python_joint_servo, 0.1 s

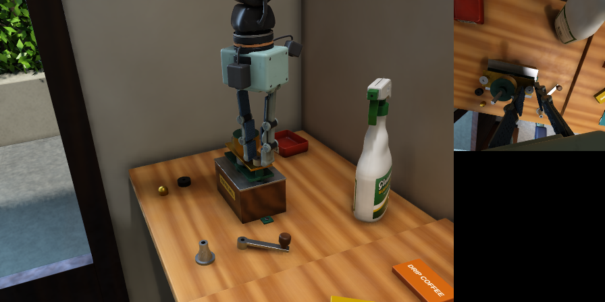R joints -18 32 -22 98 14 53 149, 537 8 132, 0 -1 -100, 36 -93 0, 26. Torso joints 240. Base. Camera 195 -597 466, 38 82 -43, 89 -45 -7
arm.servo_j([-0.308, 0.560, -0.386, 1.703, 0.245, 0.930, 2.603])
arm.gripper.move(0.026)
torso.move(0.240)
base.move(0.000, 0.000, 0.000)

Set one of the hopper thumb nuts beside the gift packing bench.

arm.servo_j([-0.309, 0.559, -0.386, 1.703, 0.244, 0.932, 2.604])
arm.gripper.move(0.009)
